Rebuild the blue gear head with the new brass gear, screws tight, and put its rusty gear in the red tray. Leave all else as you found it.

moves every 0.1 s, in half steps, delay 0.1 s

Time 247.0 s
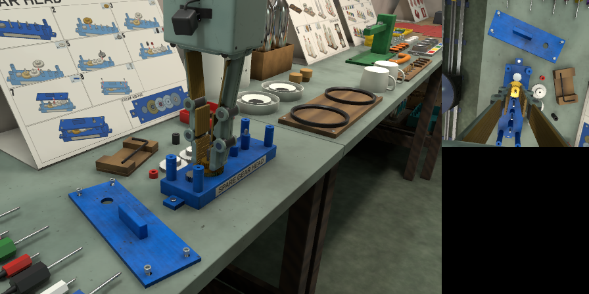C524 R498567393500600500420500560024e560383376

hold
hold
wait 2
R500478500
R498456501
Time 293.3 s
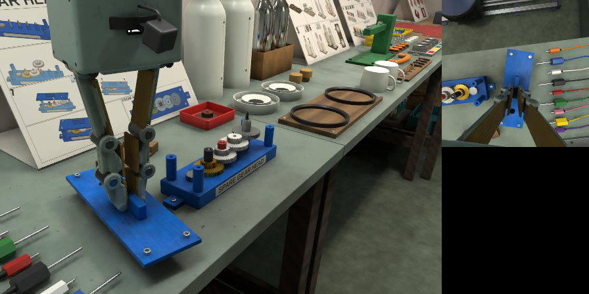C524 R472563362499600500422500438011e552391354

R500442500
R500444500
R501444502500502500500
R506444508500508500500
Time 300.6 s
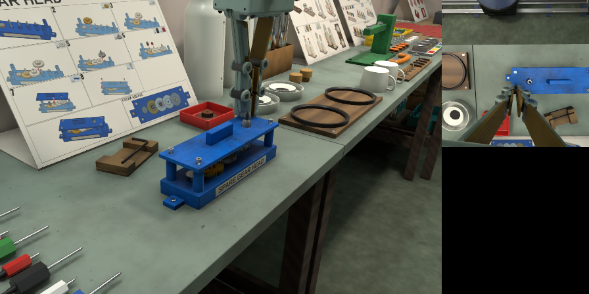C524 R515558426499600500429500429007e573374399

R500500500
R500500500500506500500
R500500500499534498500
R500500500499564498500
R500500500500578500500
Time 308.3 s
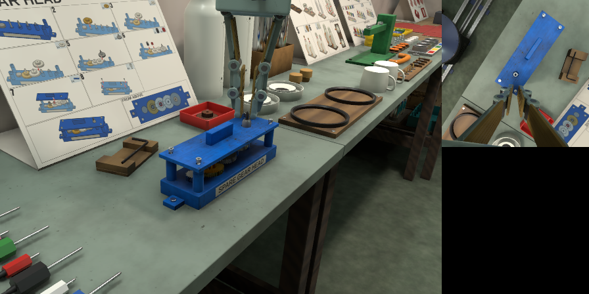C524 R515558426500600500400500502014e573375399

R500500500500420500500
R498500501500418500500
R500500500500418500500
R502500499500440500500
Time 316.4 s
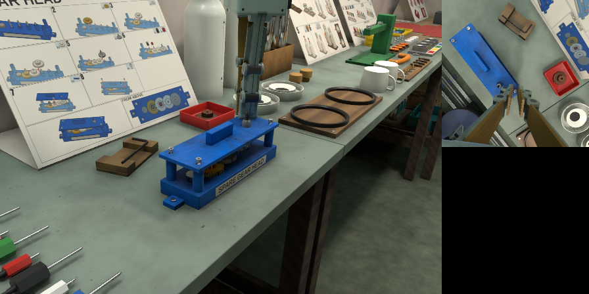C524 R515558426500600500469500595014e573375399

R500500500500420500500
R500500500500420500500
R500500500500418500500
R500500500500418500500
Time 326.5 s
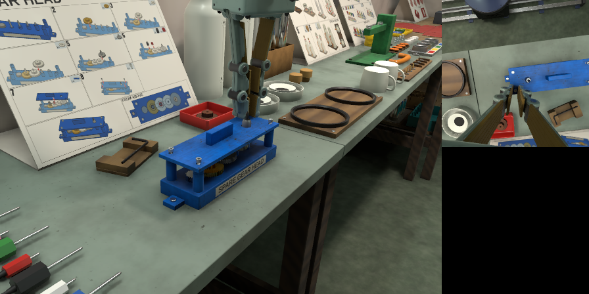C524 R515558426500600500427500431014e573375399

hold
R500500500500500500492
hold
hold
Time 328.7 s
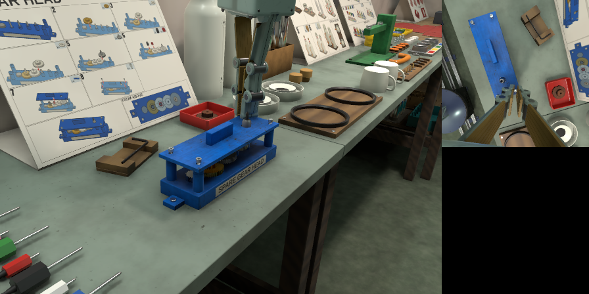C524 R515559426499600500467500594007e573375399

R500500500500580500500
R500500500500580500500
R500498500500580500500
R500498500500580500500
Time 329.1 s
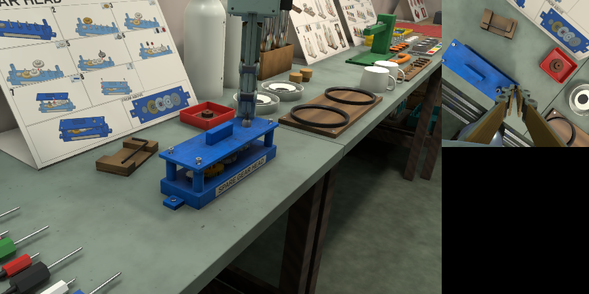C524 R515559426500600500527500596007e573375399

R500498500500582500500
R500498500500582500500
R500498500500580500500
R500498500500580500500
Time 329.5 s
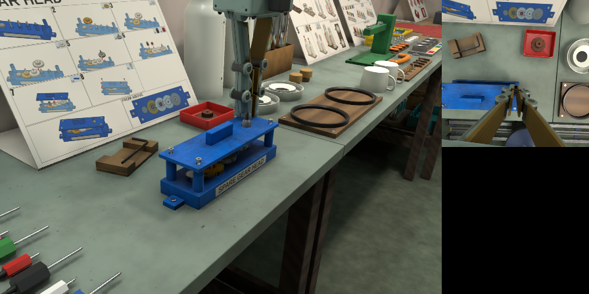C524 R515559426500600500578500563007e573375398

R500498500498580501500
R500498500498580501500
R501498502500582500500
R501498502502580499500
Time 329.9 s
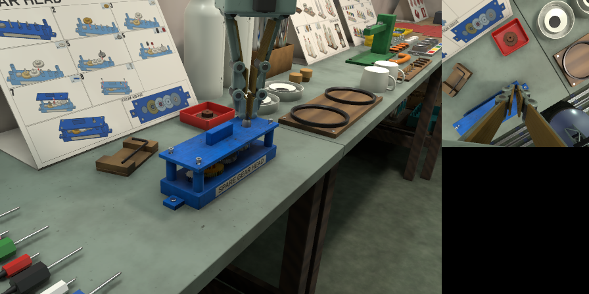C524 R515559426500600499600500507007e573375399

R500498500500580500500
R500498500498580501500
R500498500500582500500
R501498502500582500500
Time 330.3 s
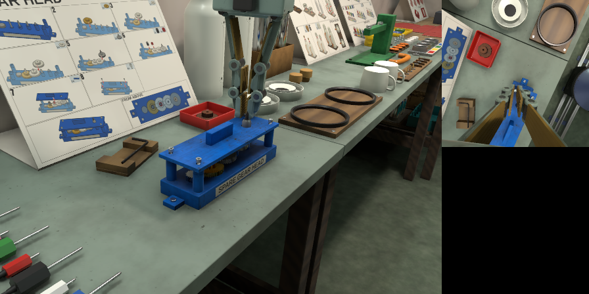C524 R515559426499600500585500448007e573375399

R500498500500580500500
R500498500500580500500
R500498500500580500500
R501498502500580500500
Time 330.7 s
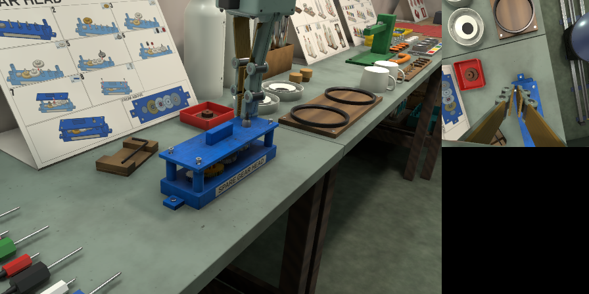C524 R515559426500600500540500408007e573375399

R500498500500582500507
R500498500500560500500
R500498500500526500500
hold
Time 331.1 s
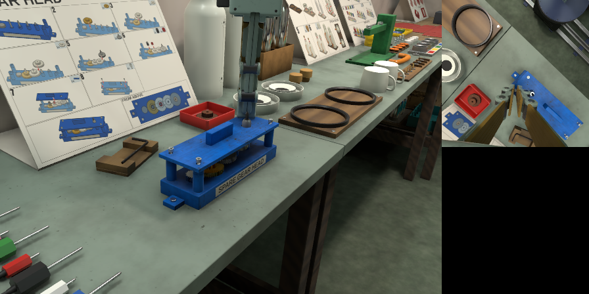C524 R515558426500600500491500400012e573375399

hold
hold
R500502500500466500500
R500502500500432500500
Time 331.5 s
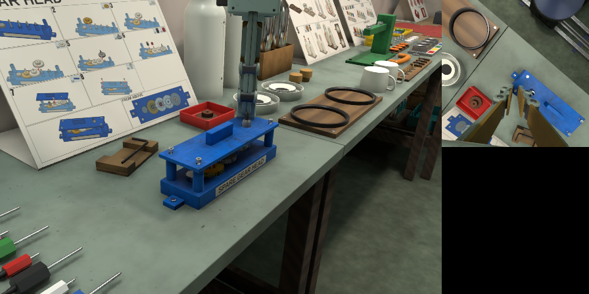C524 R515558426500600500501500400015e573375399

R500500500500418500500
R500500500500418500500
R500500500500420500500
R500500500500420500500
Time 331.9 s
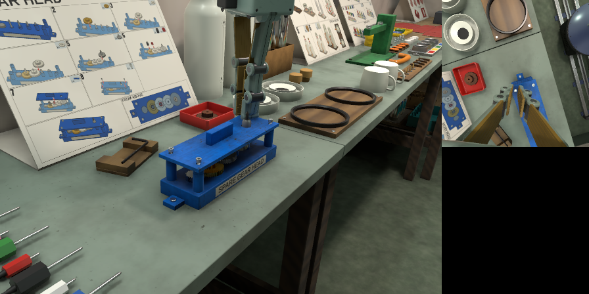C524 R515558426500600500558500419015e573375399

R500500500500420500500
R500500500500418500500
R500500500500418500500
R500500500500420500500
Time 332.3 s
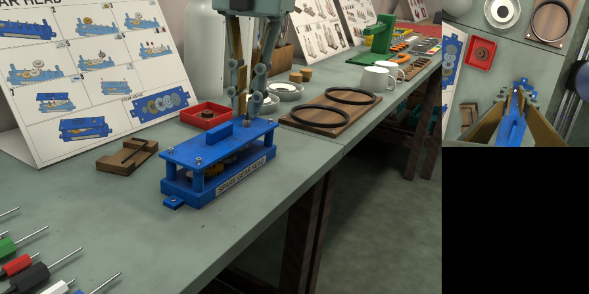C524 R515558426500600500595500467015e573375399

R500500500500420500500
R500500500500420500500
R500500500500418500500
R500500500500420500500
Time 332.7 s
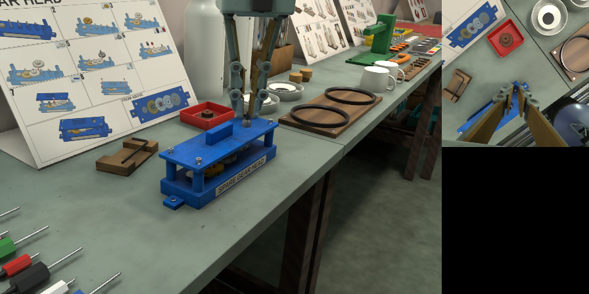C524 R515558426500600500596500528015e573375399

R500500500500420500500
R500500500500420500500
R500500500500418500500
R500500500500420500500
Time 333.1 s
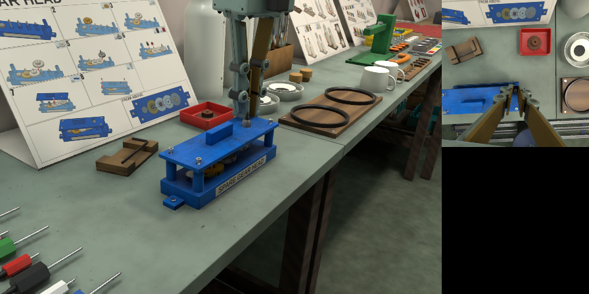C524 R515558426500600500563500578015e573375399

R500500500500420500500
R500500500500420500500
R500500500500418500500
R500500500500418500500
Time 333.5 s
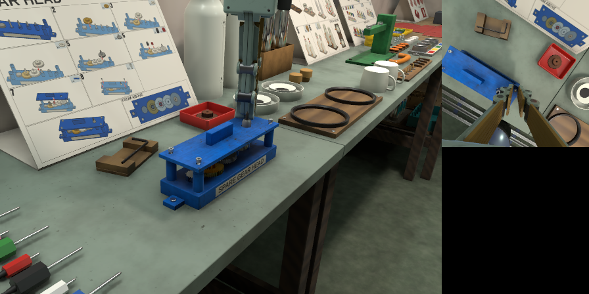C524 R515558426500600500506500600015e573375399

R500500500500420500500
R500500500500420500500
R500500500501420502500
R500500500501420502500
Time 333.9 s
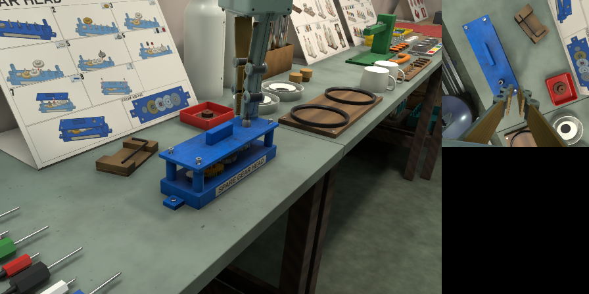C524 R514558426500600500448500585015e573375399

R500500500500420500500
R500500500500418500500
R500500500500420500500
R500500500500420500500
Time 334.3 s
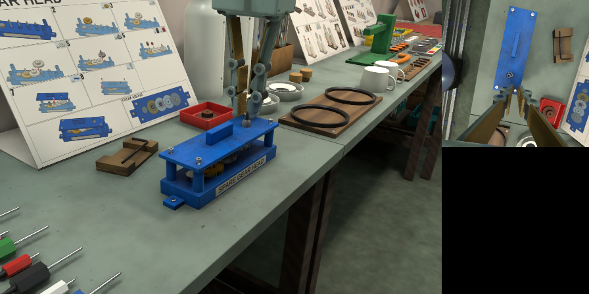C524 R515558426500600500408500539015e573375399

R500500500500420500500
R500500500500420500500
R500500500500420500500
R500500500500418500500
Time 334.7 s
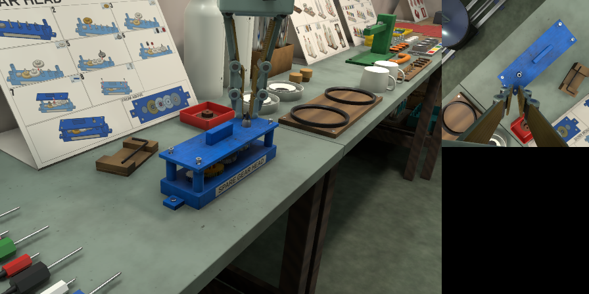C524 R514558426500600500402500480015e573375399

R500500500500420500500
R500500500501420502500
R500500500500440500500
R500500500500474500500
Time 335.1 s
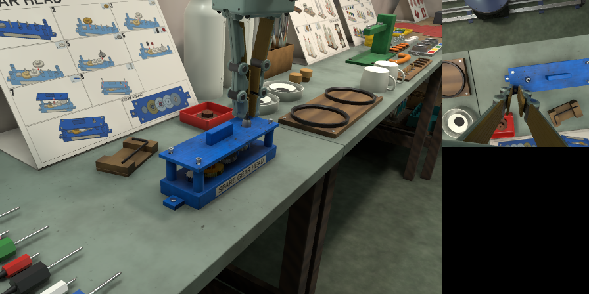C524 R515558426500600500428500431015e573375399

hold
R500500500500500500492
hold
R500500500
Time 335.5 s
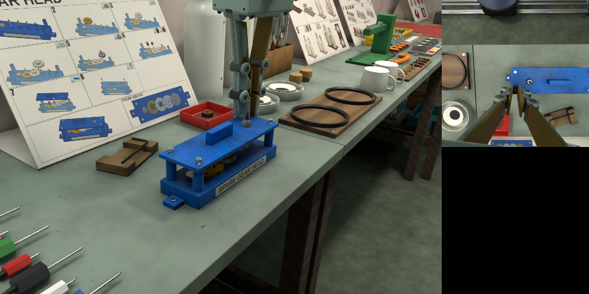C524 R514558426500600500430500429007e573375399

hold
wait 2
R500500500500534500500
R500500500500568500500
R500500500500582500500
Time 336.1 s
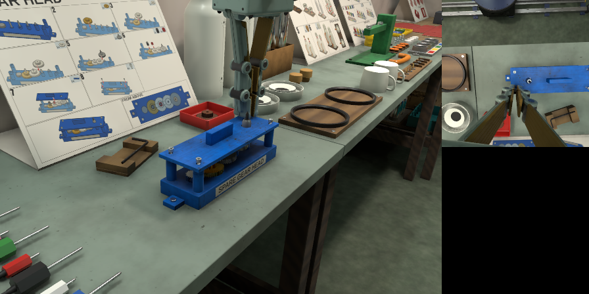C524 R515558426500600500418500442007e573375399

R500500500500582500500
R500500500500582500500
R500500500500582500500
R500500500500580500500
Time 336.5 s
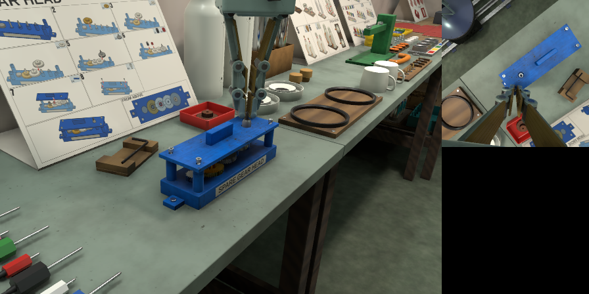C524 R515558426500600500400500501007e573375399

R500500500500580500500
R500500500500580500500
R500500500500582500500
R500500500500580500500
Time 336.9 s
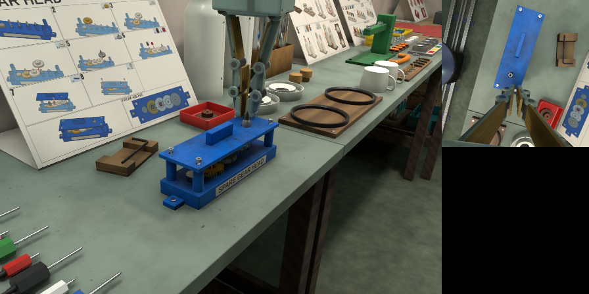C524 R515558426500600500419500558007e573375399

R500500500500580500500
R500500500500580500500
R500500500498580501500
R500500500498580501500
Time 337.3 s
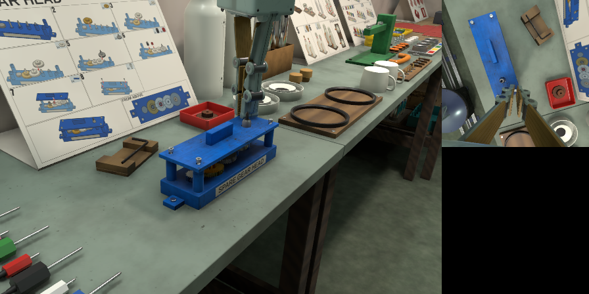C524 R515558426500600500467500594007e573375399

R500500500500582500500
R498500501502582499500
R498500501500580500500
R498500501498580501500
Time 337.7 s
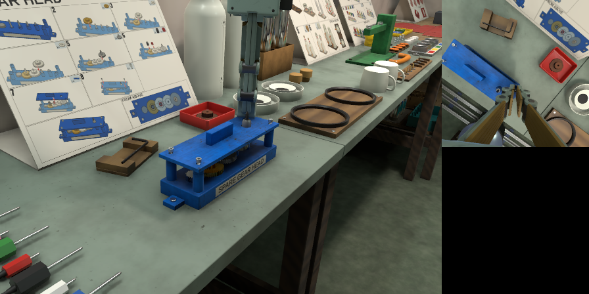C524 R515558426500600501527499596007e573375398

R498500501498580501500
R498500501500582500500
R498500501500580500500
R498500501500580500500
